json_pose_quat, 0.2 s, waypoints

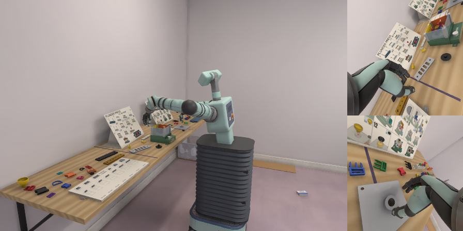R 526 -458 72, 0 0 -100, 50 -87 0, 52, tips 12 7 105, 20 72 106, 5 71 105. L 465 387 252, 0 0 -100, -88 48 0, 23, tips 12 -22 105, 20 -57 105, 6 -57 105. Base. Camera -335 1812 687, 38 -90 -22, -92 -39 1
{"right": {"position": [0.526, -0.458, 0.072], "rotation": [0.001, -0.966, -0.259, 0.000], "gripper": 0.052, "thumb": [0.012, 0.007, 0.105], "index": [0.020, 0.072, 0.106], "middle": [0.005, 0.071, 0.105]}, "left": {"position": [0.465, 0.387, 0.252], "rotation": [0.002, -0.511, 0.859, -0.001], "gripper": 0.023, "thumb": [0.012, -0.022, 0.105], "index": [0.020, -0.057, 0.105], "middle": [0.006, -0.057, 0.105]}, "base": [0.000, 0.000, 0.000]}

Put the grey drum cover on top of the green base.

{"right": {"position": [0.526, -0.458, 0.029], "rotation": [-0.001, -0.964, -0.265, 0.000], "middle": [0.005, 0.072, 0.105]}, "left": {"position": [0.465, 0.388, 0.251], "rotation": [0.001, -0.507, 0.862, 0.000], "thumb": [0.012, -0.021, 0.105]}, "base": [-0.001, 0.000, 0.000]}
